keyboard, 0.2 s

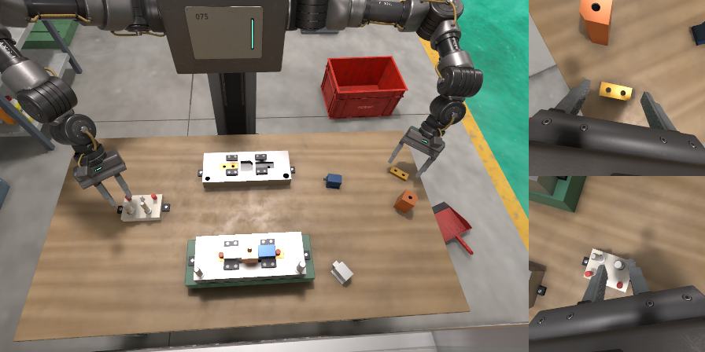R -369 726 338, 27 87 -42, -83 0 -55, 34. L 489 790 494, -28 87 -40, -82 0 58, 84. Camera 836, 3 87 49, 100 -3 0

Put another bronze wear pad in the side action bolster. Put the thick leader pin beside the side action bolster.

R> d1 f13 s3 L> a1 f11 s2
